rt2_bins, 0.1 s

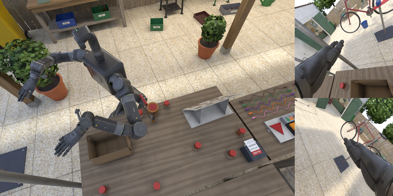R 469 -269 364, 24 4 -97, 96 13 24, 30, tips 55 104 74, 27 145 96, 5 153 102, -17 142 101, -40 124 85. L 468 271 364, 24 -3 -97, -96 14 -24, 30, tips 55 -104 74, 26 -143 97, 5 -154 102, -17 -145 97, -40 -123 85. Base. Camera 325 814 1281, -36 -40 -84, -68 73 -5

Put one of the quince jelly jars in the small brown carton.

0 128 128 128 128 128 128 174 128 128 128 128 128 128 128 128 128 128 128 128 128 128 128 128 128 128 128 128 128 177 130 129 128 128 129 129 128 128 128 128 128 128 128 128 128 128 128 128
